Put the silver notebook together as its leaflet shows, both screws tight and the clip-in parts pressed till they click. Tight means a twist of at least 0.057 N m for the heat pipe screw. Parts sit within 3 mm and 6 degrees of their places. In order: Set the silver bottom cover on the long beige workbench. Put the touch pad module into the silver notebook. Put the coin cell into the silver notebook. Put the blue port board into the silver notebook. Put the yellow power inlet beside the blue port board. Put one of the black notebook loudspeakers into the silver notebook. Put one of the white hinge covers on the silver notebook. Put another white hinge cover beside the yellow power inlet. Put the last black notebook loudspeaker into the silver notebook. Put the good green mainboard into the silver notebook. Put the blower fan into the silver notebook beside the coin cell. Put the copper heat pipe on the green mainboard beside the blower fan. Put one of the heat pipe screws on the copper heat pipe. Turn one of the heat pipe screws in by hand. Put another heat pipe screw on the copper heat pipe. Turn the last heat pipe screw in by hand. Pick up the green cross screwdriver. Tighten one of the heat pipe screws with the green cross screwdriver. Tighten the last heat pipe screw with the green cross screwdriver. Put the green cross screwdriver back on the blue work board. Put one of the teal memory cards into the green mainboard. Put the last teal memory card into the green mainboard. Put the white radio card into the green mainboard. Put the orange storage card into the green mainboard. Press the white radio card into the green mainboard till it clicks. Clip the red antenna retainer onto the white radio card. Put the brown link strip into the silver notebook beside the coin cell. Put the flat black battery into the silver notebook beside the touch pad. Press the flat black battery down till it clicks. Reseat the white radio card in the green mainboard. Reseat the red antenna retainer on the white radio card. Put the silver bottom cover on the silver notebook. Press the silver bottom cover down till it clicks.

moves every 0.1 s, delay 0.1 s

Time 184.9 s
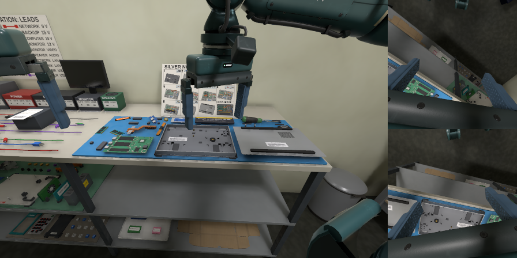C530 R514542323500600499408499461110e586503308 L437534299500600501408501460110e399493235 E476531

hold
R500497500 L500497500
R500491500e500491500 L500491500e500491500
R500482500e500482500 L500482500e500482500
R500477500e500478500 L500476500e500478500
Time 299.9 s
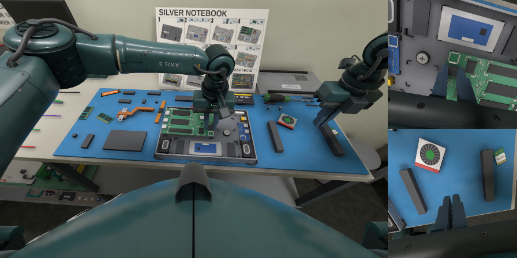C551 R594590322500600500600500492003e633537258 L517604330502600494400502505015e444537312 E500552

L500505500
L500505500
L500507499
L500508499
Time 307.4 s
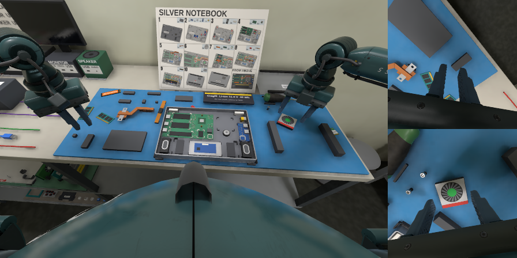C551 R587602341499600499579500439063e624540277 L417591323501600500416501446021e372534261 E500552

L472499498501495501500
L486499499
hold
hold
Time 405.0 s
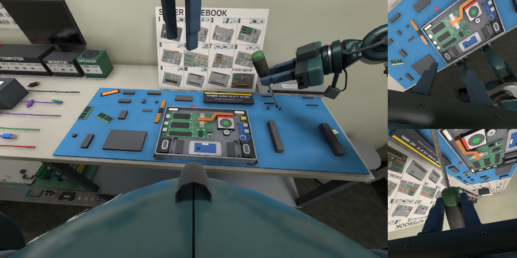C551 R549566344424550540459509409028e631551260 L501535327500600500567500426050e433495297 E500552

R457487470510509529500 L552501504500487500500e553499498
R465489475508507524500 L542500503500489499500
R474491481506505518500 L531501503501492499500
R485495489503502510500 L517501502501496499500
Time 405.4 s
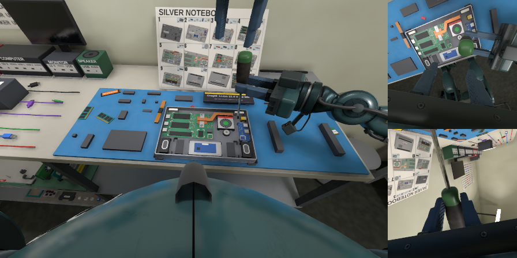C551 R530561332417509555445502417028e633553253 L524535327500600500581500441050e457494296 E500551

R494499496
R498500499500500500500
hold
hold
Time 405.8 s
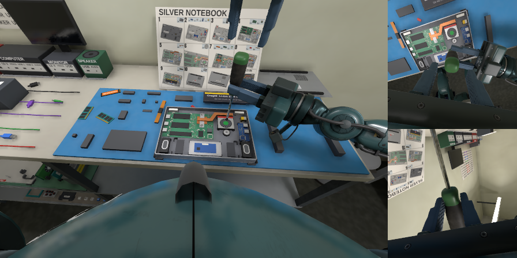C551 R526560329418500557443499418028e633553255 L528535328501600500583500444050e461495296 E500552

L499510500
L499521499
L498527498
L499528497
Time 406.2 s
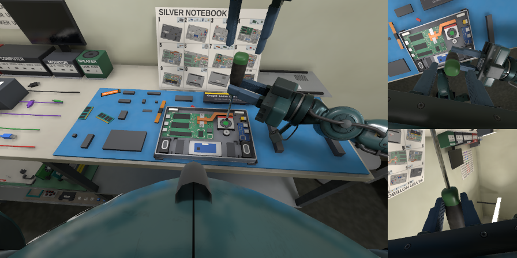C551 R526560329418500557443499418028e633553255 L528540328501600500583500444050e460496297 E500552

L499524498499500499500
L499518499
L499514499
L500511498500501500500
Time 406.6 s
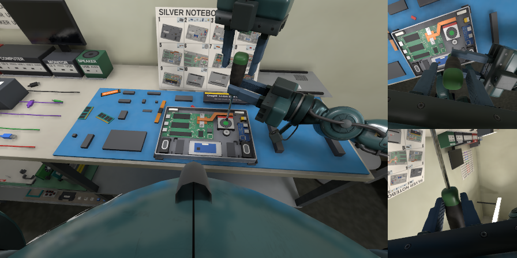C551 R526560329418500557443499418028e633553255 L528550327502600500583499444050e457500300 E500552

L500506499
L500502500500500500462
hold
hold
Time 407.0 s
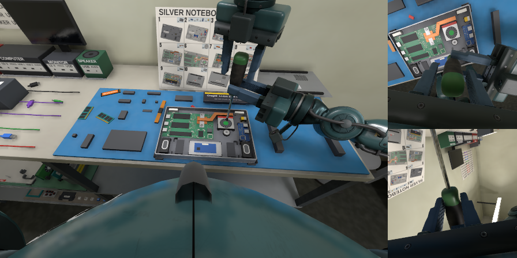C551 R526560329418500557443499418028e633553255 L527553326501600500583499444045e456501301 E500552

hold
hold
hold
R500500500500500500522
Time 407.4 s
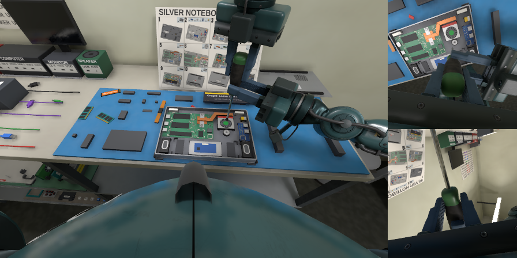C551 R526560329418500557443499418028e633553255 L528553326502600500583499444029e456501301 E500552

hold
hold
hold
L500499500
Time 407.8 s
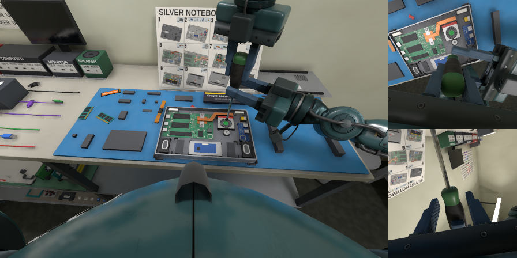C551 R526560329418500557443499418050e633553255 L528554327501600500583499444029e456501301 E500552

hold
hold
Re500505498
hold
Re499507498
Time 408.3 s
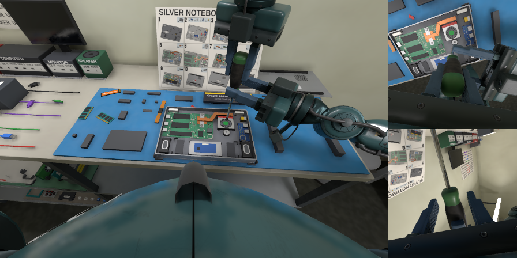C551 R526560329418500557443499418050e633554255 L528553327501600500583499444029e456501301 E500552

R500500501
R501500500e500506497 L499500500
R505499497e501506491 L493504503
R511500492 L484509507500499500500
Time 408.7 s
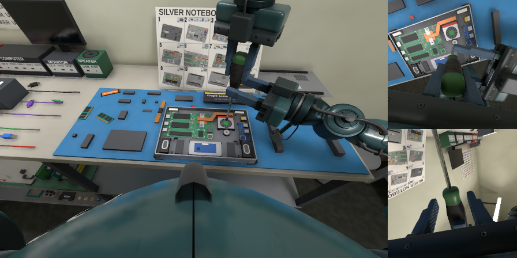C551 R526560329418500557443499418050e632556254 L527553327501600500583499444029e456501301 E500552

R514501491 L481511508500488500500
R515501491 L485509507500467500500
R513500492e502504480 L489506506500451500500e493489494
Re502499490 L489506505500445500500e496487492
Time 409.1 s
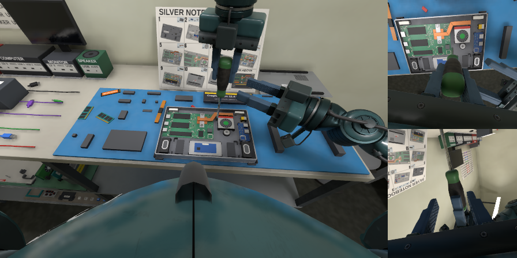C551 R533560324418500557443499418050e634561242 L520558330502600500599498485029e449499301 E500552

L489506505500445500500
L489506506500445500500
L489506505500445500500
L488506505500444500500
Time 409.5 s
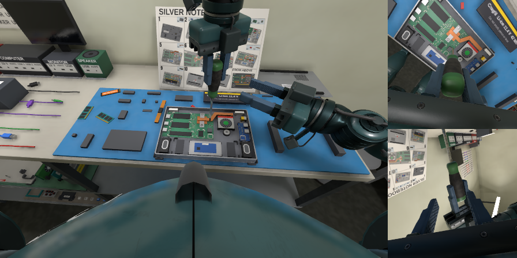C551 R533560324418500557443499418050e634561242 L515561333502600501577498563029e448495298 E500552

L488506506499445500500
R500500500 L489506506499445500500
L491505504500455500500
L495502501500478501500
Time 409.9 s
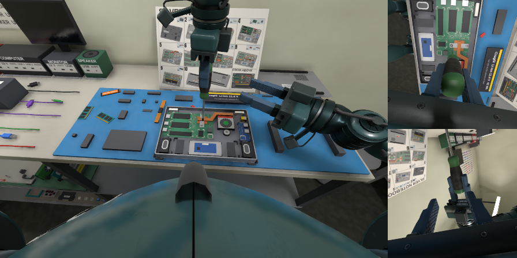C551 R533560324418500557443499418050e634561242 L511563335501600501516499599029e448492295 E500552

L499500501500494500500
hold
L500500500
L500501499
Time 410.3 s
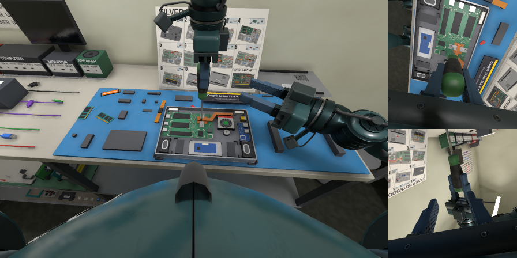C551 R533560324418500557443499418050e634561242 L510564335501600501505499600029e448491295 E500552

L501502499
L502504498500500501500
L503505498e507499499
L502505498
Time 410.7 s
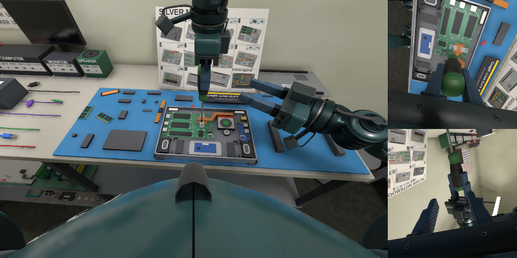C551 R533560324418500557443499418050e634561242 L511566335500600501505499600029e449491294 E500552

L501505499
L500506500499500500500
L500506500
L500504500500510500500
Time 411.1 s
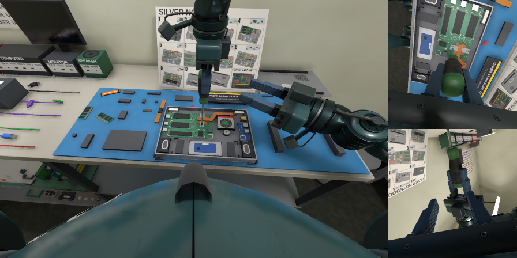C551 R533560324418500557443499418050e634561242 L511568334500600500505500600029e450491295 E500552

L500503499500532500500
L500503499500548500500
L500503499500553500500
L499503499500554500500
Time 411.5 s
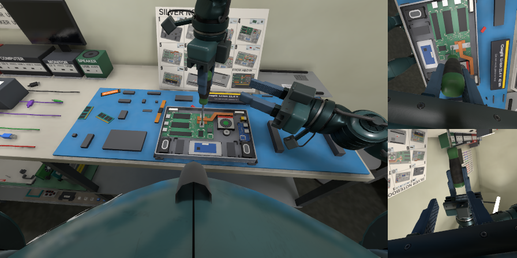C551 R533560324418500557443499418050e634561242 L511568334500600501561499579029e447495298 E500552

L499503500500555500500
L499503500500555500500
L498503500500555500500
L498504501500555500500e493511506
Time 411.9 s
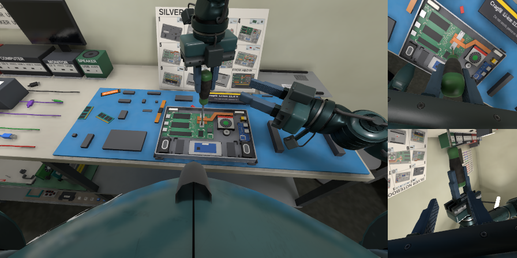C551 R533560324418500557443499418050e634561242 L510568334500600502599500511030e443501302 E500552

L499503501500557500500
L499503500499559501500
L499503500500558501500
L498503501500557500500
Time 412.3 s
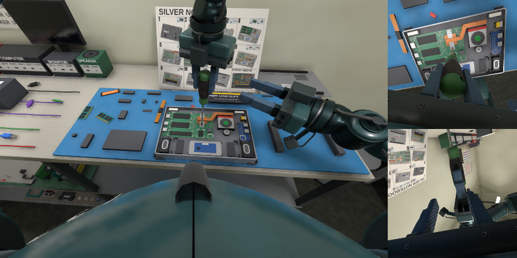C551 R533560324418500557443499418050e634561242 L510568334501600501577500436033e440506304 E500552

L498503501500558500500
L499502501500557501500
L499502501500556501500e499509504
L499502502500558501500
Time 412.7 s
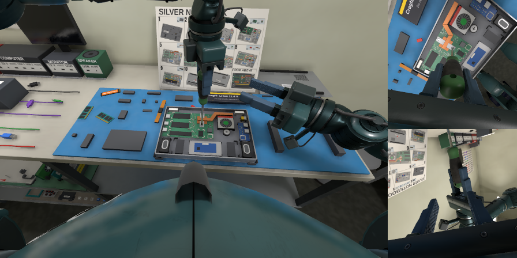C551 R533560324418500557443499418050e634561242 L510568334502600501516501401033e439510306 E500552

L499502502500558501500
L500502502500557500500
L501502502501556500500
L501502501501557500500
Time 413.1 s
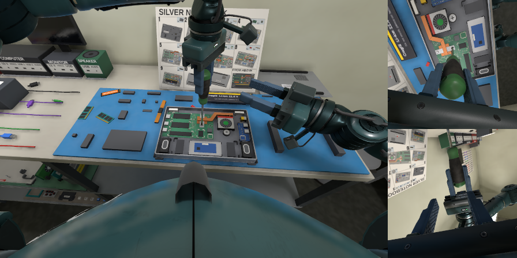C551 R533560324418500557443499418050e634561242 L510568335502600500438501421033e438514308 E500552

L501502502501557500500e502505502
L501502502501556500500
L502501501501557500500
L502501500501557500500
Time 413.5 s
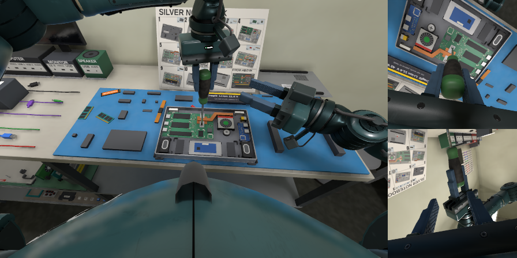C551 R533560324418500557443499418050e634561242 L510568335501600500400501501032e439518309 E500552

L502501499500558500500
L502501499500547500500
L501501500500525500500
hold
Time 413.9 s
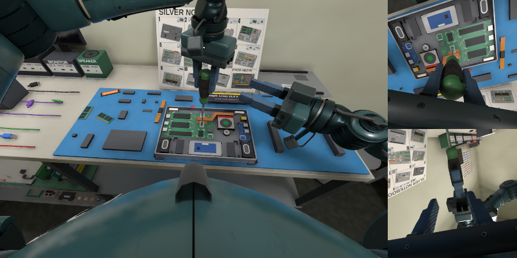C551 R533560324418500557443499418050e634561242 L511568335500600500418500557033e440521310 E500552

hold
L500498500
L500495500
L500492500
L500489500501500499500
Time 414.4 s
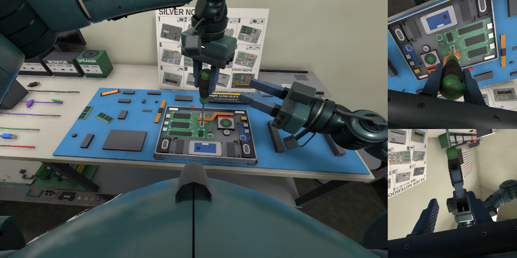C551 R533560324418500557443499418050e634561241 L510568335500600499418501557033e440520309 E500552

L500489501501480499500
L500493503501458500500
L500500504499447500500e503491498
L501501505500444500500
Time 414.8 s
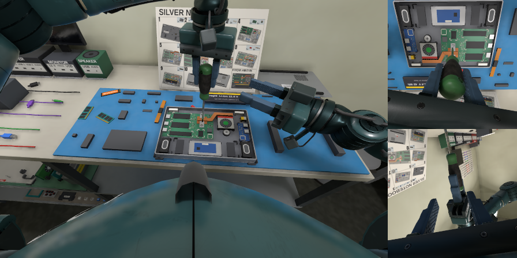C551 R533560324418500557443499418050e634561242 L511565336501600500400501509033e440517309 E500552

L500500505500444500500
L500500504500445500500
L500500504500444500500
L500499505500444500500
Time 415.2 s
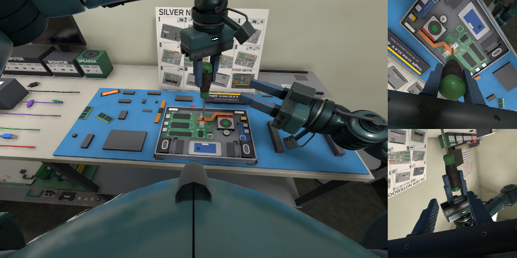C551 R533560324418500557443499418050e634561242 L511566338501600500420501440033e441515308 E500552

L500499505500444500500e503490496
L501499504500444500500
L500499504501445500500
L500500505501445500500
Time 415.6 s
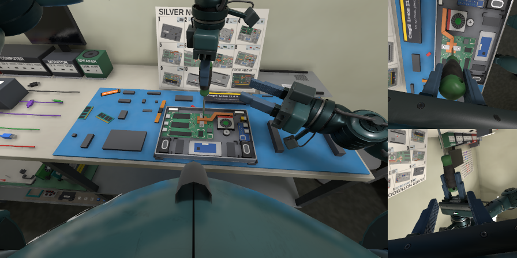C551 R533560324418500557443499418050e634561242 L511565340501600501503501400033e443511306 E500552

L500500504500445500500
L500499504500444500500
L500499504500444499500e505488495
L501499504500445499500e506489495
